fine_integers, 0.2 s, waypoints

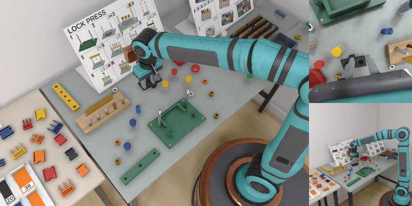R 643 -39 68, 0 0 -100, 41 91 0, 35. Camera 304 525 949, 26 -47 -84, -88 -48 0
64345,-3869,6779,-6581,-30693,-27,3526

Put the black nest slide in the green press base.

63617,-7171,6309,-6934,-30638,34,3526
